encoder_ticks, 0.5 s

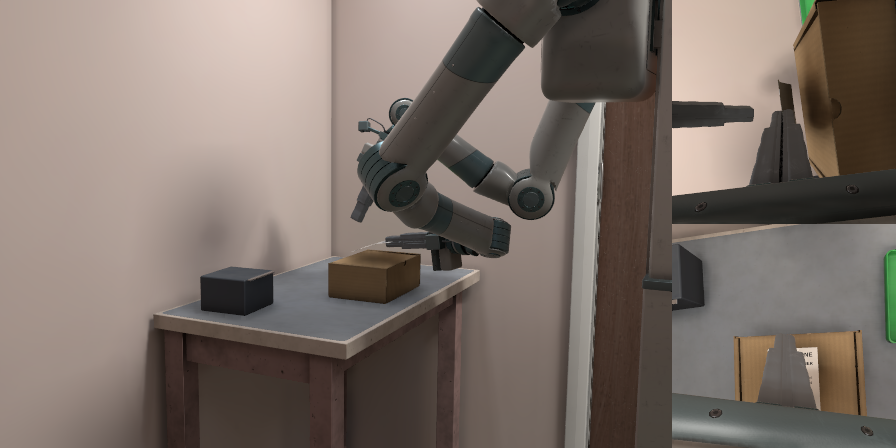R joints 16 5 -16 113 13 -103 33, 592 -129 176, 38 16 -91, -16 -96 -24, 0. L joints 41 3 -119 91 -44 -95 23, 497 -118 124, 96 -24 -14, -14 0 -99, 0. Torso joints 920. Base. Camera -190 1446 392, 47 -87 -13, -88 -47 0
2235,2107,1866,3339,2191,875,2429,0,2517,2085,692,3083,1548,971,2310,0,920,0,0,2048

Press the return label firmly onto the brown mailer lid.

2185,2111,1853,3266,2177,991,2411,1,2502,2078,678,3027,1541,997,2350,0,919,0,0,2048
